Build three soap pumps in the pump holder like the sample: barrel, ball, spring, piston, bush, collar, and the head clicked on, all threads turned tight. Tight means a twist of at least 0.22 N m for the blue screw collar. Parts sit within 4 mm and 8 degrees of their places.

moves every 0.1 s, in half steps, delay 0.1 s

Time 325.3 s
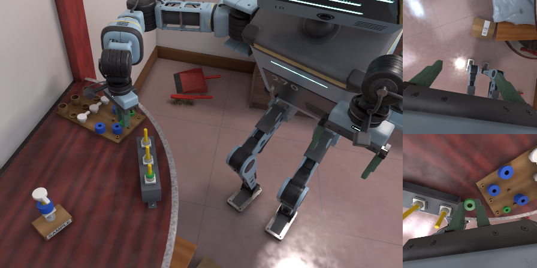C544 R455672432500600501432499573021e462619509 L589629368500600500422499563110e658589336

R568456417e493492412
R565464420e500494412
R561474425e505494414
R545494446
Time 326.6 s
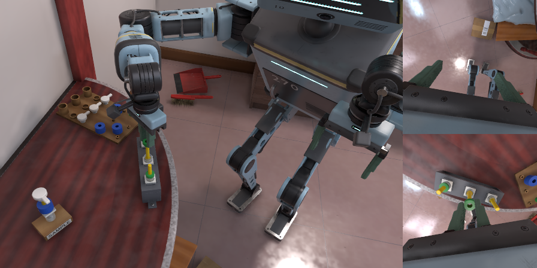C544 R477664406500600500432500573021e462618481 L589629368499600500422499563110e658589336

R501530502
R500540500
R500546500
R500546500
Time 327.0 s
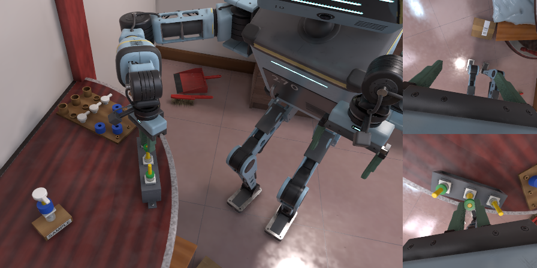C544 R478671406500600500432500573021e462621481 L589629368499600500422499563110e658589336

R500532500
R500520500
R500516500
R500522500
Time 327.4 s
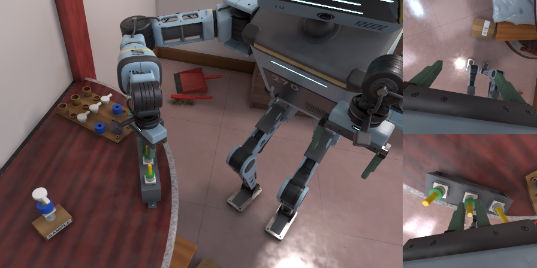C544 R478677406500600500432499573021e462624481 L589629368499600500422499563110e658589336

R500526500
R501528502e500504500
R501534502
R501538502
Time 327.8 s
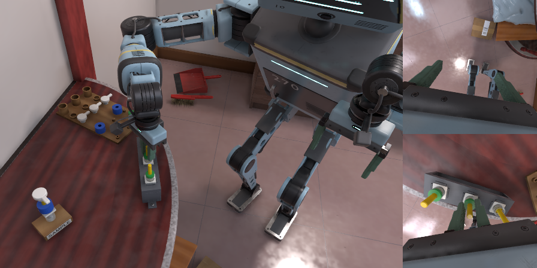C544 R477678406499600500432500573021e462624481 L589629368499600500422499563110e658589336

R501538502
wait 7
R503532501
R503518501
R503506501
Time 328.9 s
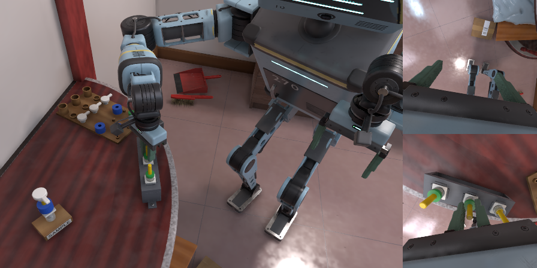C544 R477679406499600499432500573021e462624481 L590629368499600500422499563110e658589336

R503502501
R503502501502500499512
hold
R502502499
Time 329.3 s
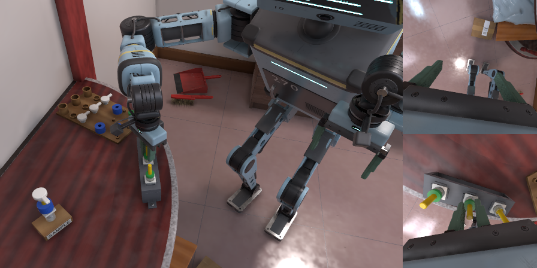C544 R477679406499600500432499573025e462624481 L589629368499600500422499563110e658589336

hold
R500496500
R498484501
R498464501
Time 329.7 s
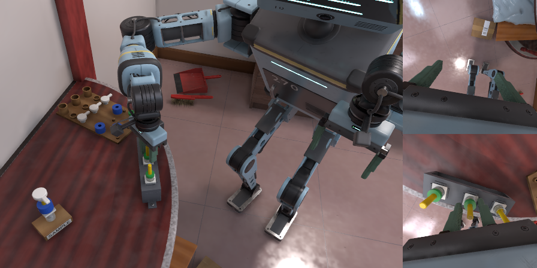C544 R478679406499600501432499573033e462624481 L589629368499600500422499563110e658589336

R500434500
R498410505500502500503
R489412528500506500500e494458522
R480434553500510500500e492464550
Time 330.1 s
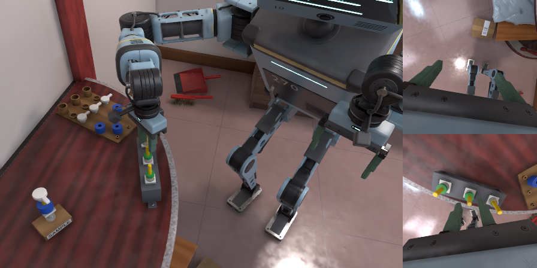C544 R478668406499600500432499573033e462619481 L589629368499600500422499563110e658589336

R471484578501516497500
R466534593501518497500
R463556598500520500500
R465558597500520500500
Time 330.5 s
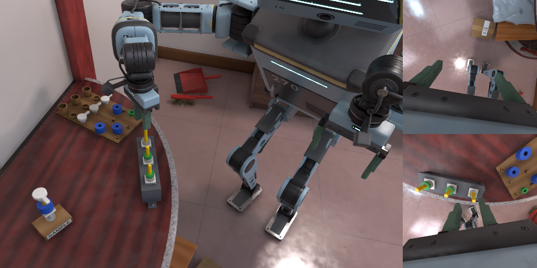C544 R471661422500600500441500581036e461616498 L589629368499600501422499563110e658589336

R466558599500518500500
R465558597500518500500
R464558600500520500500
R465558597499520498500
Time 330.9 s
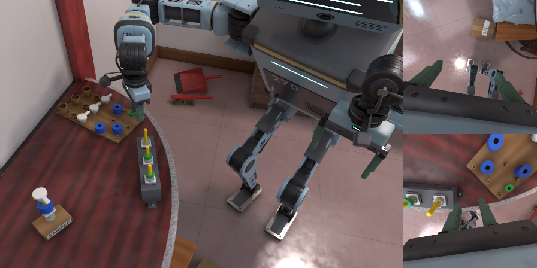C544 R463674444500600500453500589036e465618521 L589629368499600501422499563110e658589336

R466554593500518500500
R468548583500516500500
R477536563500512500500
R485522538502508499500
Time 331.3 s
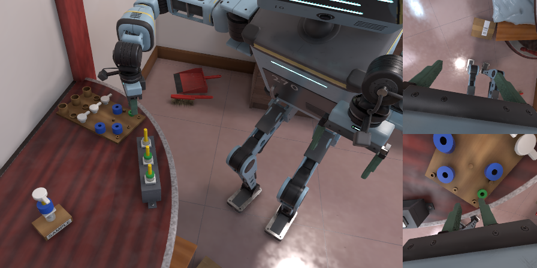C544 R456686464500600500466500594036e473614538 L589629368499600501422499563110e658589336

R494510517
R500504504500500500500
hold
R500500500
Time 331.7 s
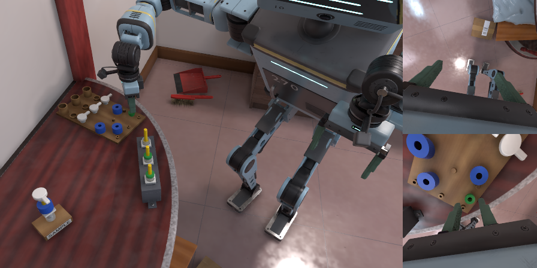C544 R454689470500600500470500595036e475613541 L589629368499600501422499563110e658589336

R500502500
R498514501
R498524501
R497526499
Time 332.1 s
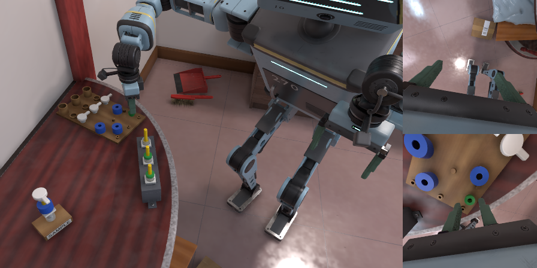C544 R454691470500600500469500595036e475613541 L589629368499600500422499563110e658589336

R500522500
R500514500
hold
hold
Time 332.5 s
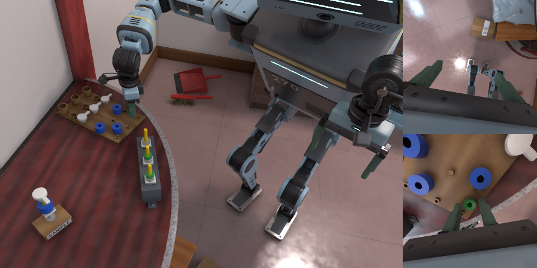C544 R454695470500600500469500595036e474614540 L589629368499600500422499563110e658589336

R500500500500500500473
hold
hold
hold
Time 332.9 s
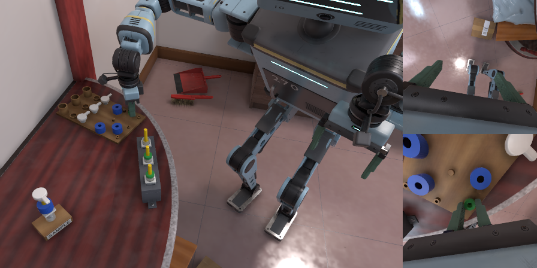C544 R454695470500600500469500595023e474614540 L589629368499600500422499563110e658589336

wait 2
R500486500
R502470495
R511454474
R521444451
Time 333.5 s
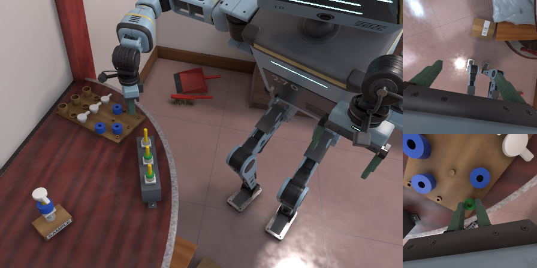C544 R454691469500600500469500595023e475614540 L589629368499600500422499563110e658589336

R529440431
R534442418e467510442
R536444413
R536442413
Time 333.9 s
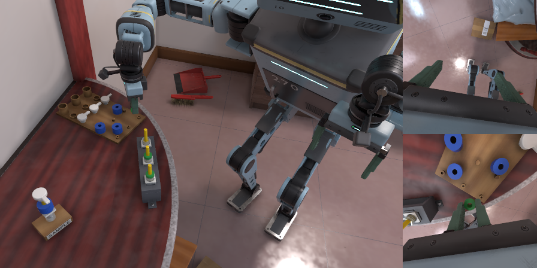C544 R460679455501600500469500595023e470616531 L589629368500600500422499563110e658590336

R537444414500500500500
R535446413
R534456416
R533470425
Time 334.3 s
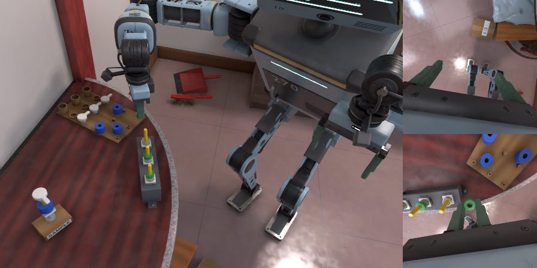C544 R467667438500600500469500595023e463617513 L589629368500600500422499563110e658590336

R524490446
R514508469
R506510487
hold
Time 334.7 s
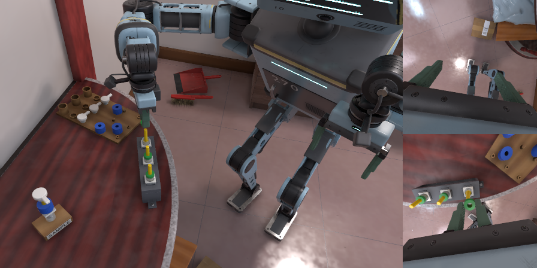C544 R474663423500600500469500595023e461618499 L589629368500600500422499563110e658590336

R500502500
hold
hold
R500504500
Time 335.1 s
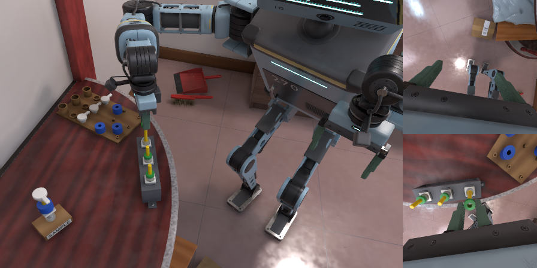C544 R474663423500600500469500595023e461618499 L589629368499600500422499563110e658590336

R500508500
R500512500
R500516500e501498502
R500528500
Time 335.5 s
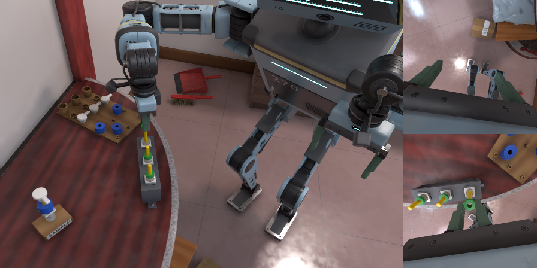C544 R474666423501600500469500595023e461619499 L589629368499600500422499563110e658590336

R500540500
R500548500
R500544500
R502532499
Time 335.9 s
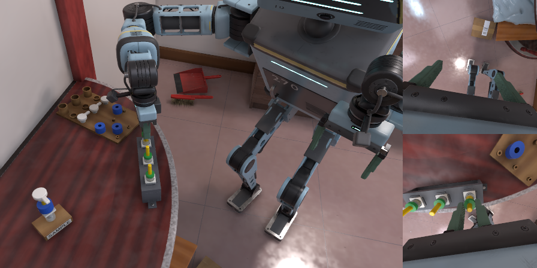C544 R474675423500600500469500595023e461621499 L589629368500600501422499563110e658589336

R502520499
R500518500
R500524500
R501528502
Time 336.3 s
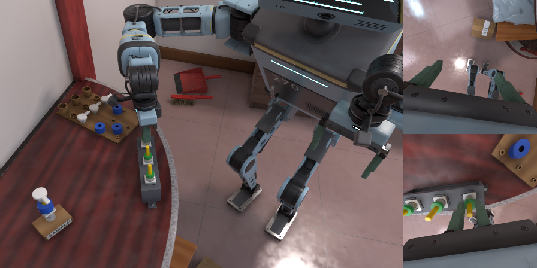C544 R474677423500600499469500595023e462623499 L589629368499600500422499563110e658589336

R501532502
R501536502
R501538502
R501538502
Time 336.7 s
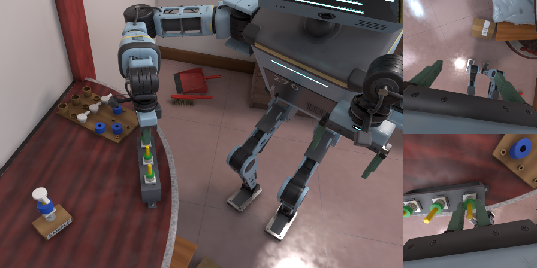C544 R474679423499600499469501595023e462623499 L590629368499600500422499563110e658589336

hold
hold
R501518502
R501506502
R501502502
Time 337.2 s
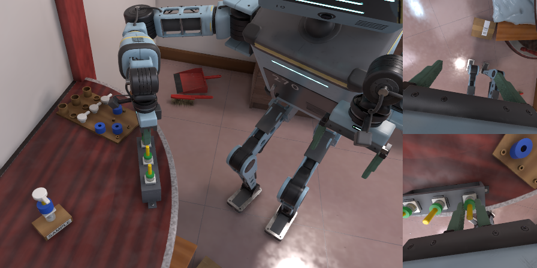C544 R474679423500600499469500595023e462624499 L590629368499600500422499563110e658589336

R501502502500500500510
hold
hold
hold
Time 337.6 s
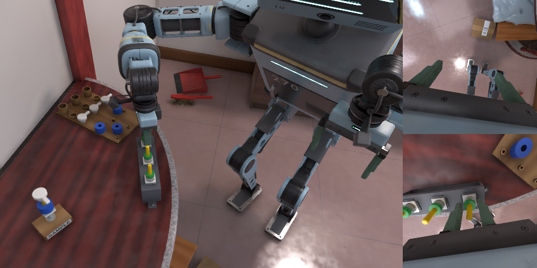C544 R474679423500600499469501595033e462624500 L589629368499600500422499563110e658589336

R500496500
R500484500
R500468500
R499438498e496472495
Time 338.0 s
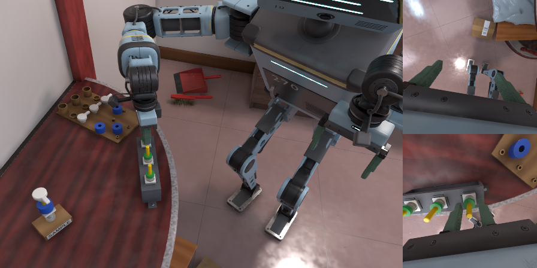C544 R474678423500600500469500595033e462623500 L589629368499600500422499563110e658589336

R496414500500500500513e496462495
R478412511e497462510
R458432525e501472523
R437488536
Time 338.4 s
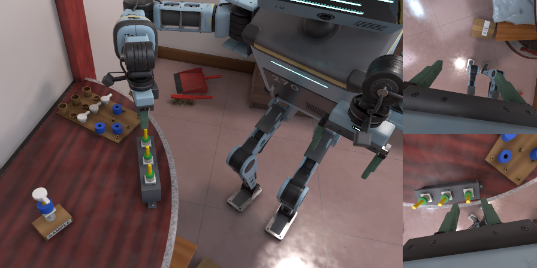C544 R470659425500600499469501595046e461616500 L589629368499600501422499563110e658589336

R423540543
R418566547502500499500
R420568547
R419568545
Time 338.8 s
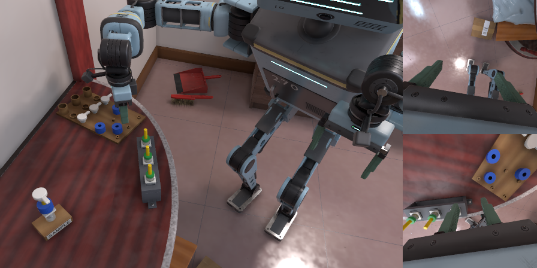C544 R454668434501600500469500595046e462617510 L589629368499600500422499563110e658589336

R419568545
R424564543
R432558540e504506509
R450542531e501504504
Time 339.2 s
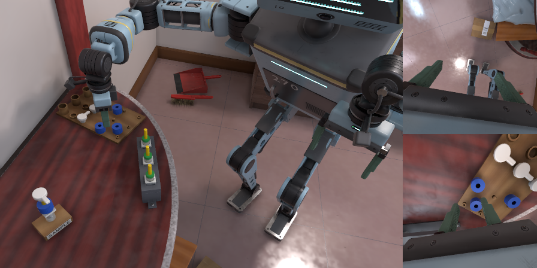C544 R436682444501600500469500595046e464620516 L589629368499600500422499563110e658589336

R471524518e501504502
R488512507e500504500
Re499500498
hold
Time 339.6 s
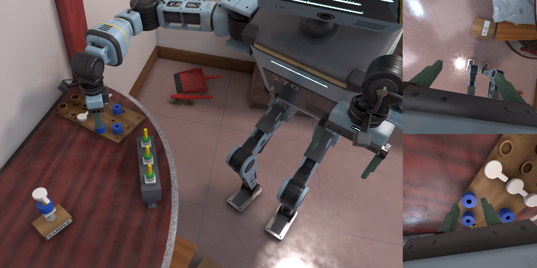C544 R431687448500600500469500595046e464621516 L589629368499600500422499563110e658589336

hold
R501508497
R503518497
R504530499
R503534501
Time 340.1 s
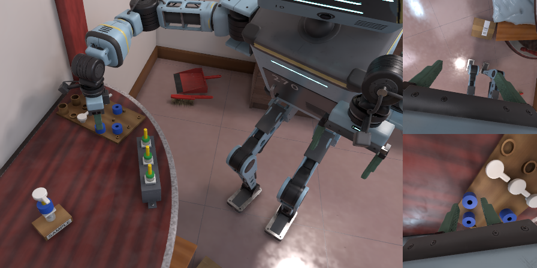C544 R431689447500600500469500595046e464622516 L589629368499600500422499563110e658589336

R500528500
R500520500
R500510500
hold
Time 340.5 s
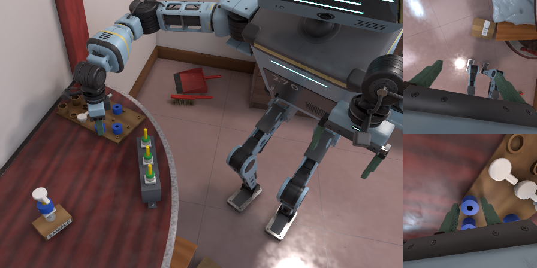C544 R431695447500600500470500595046e464624515 L589629368499600500422499563110e658589336

hold
R500500500500500500483
hold
hold
hold
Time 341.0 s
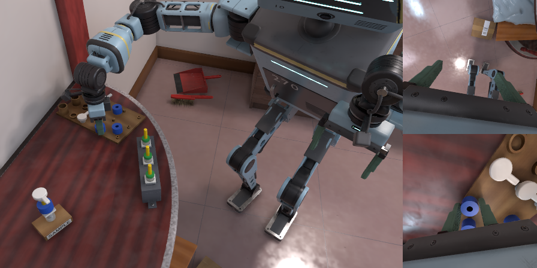C544 R431696447500600500470500595033e464624515 L589629368499600500422499563110e658589336

hold
hold
R500484500
R501468497500496500500
R509454490500482500500
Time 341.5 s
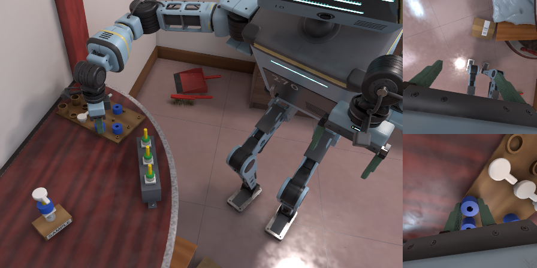C544 R431694447500600500470500595033e464623515 L589629368500600501422499563110e658589336

R516450481500462500500
R527460470502436499500
R534474461502418499500e493492477
R536480456500410500500e492490475
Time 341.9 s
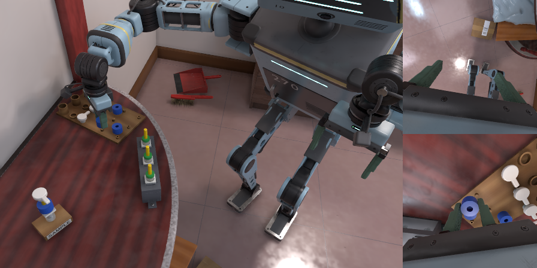C544 R436684442500600500436500577033e464621514 L589629368499600500422499563110e658589336

R536478456500406500500
R537480457500406500500
R537480457500406500500
R538480455502406499500
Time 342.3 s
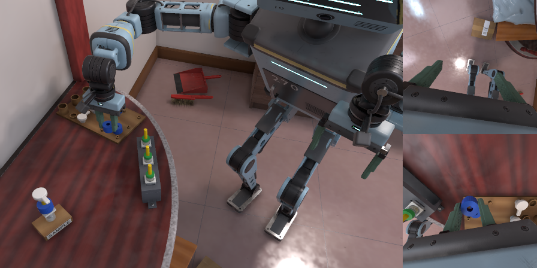C544 R444679432500600500401500516033e462620508 L589629368499600500422499563110e658589336

R538480455502408499500
R538480455499408498500e496492463
R537480457499406498500e496488463
R537480457500406500500
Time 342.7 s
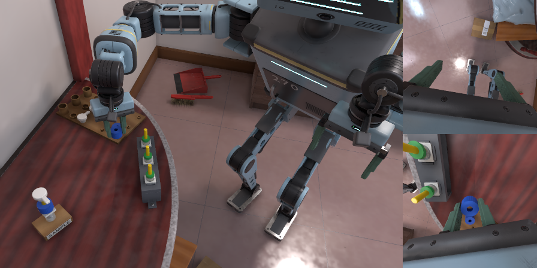C544 R452675422500600500415500448033e461620500 L589629368499600500422499563110e658589336

R539482457500406500500
R538478455500406500500
R537480457500408500500
R536480456500406500500e502488456
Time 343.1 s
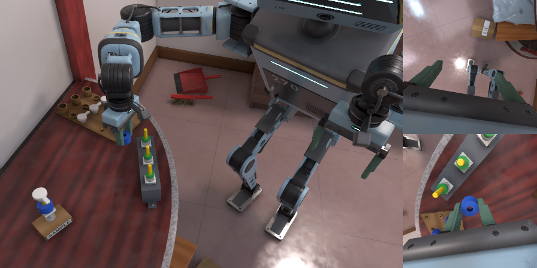C544 R461670412500600500471500404033e461619491 L589629368500600500422499563110e658589336

R536480456500406500500e503486454
R536480456500408500500e505490453
R539480457500408500500e507492452
R539480457500406500500e508490456
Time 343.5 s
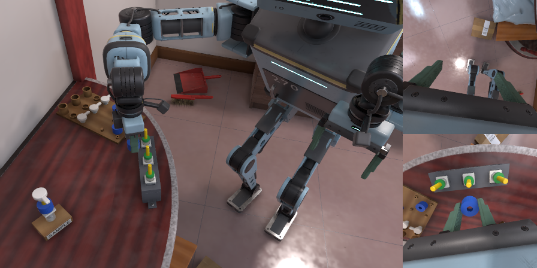C544 R469666403500600500540500408033e462617481 L589629368500600500422499563110e658590336

R536482456500406500500
R535488458502412499500
R536494460500420500500
R529504465500450500500
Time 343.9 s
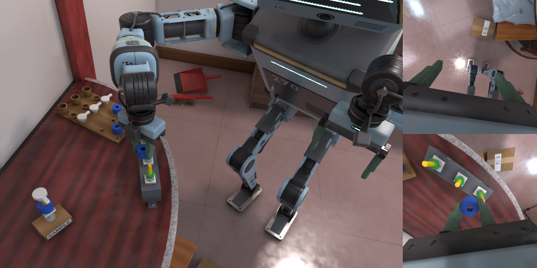C544 R476663394500600501586500449033e464615470 L589629368500600500422499563110e658589336

R522514474
R512514487
hold
hold
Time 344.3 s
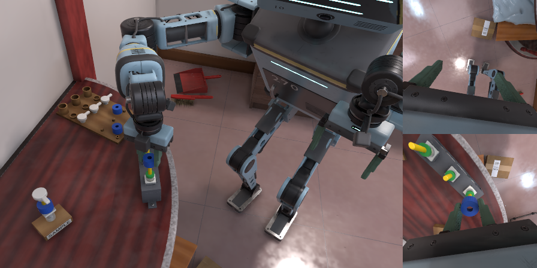C544 R481665388500600501595500469033e466616464 L589629368500600500422499563110e658589336

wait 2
R500504500
R500508500
R500512500
R500514500
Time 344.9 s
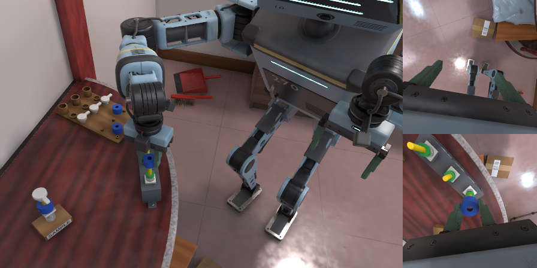C544 R481665389500600500595500468033e466617464 L589629368499600500422499563110e658589336

R500526500e500506504
R500540500e501512502
R500544500e501518502
R500542500
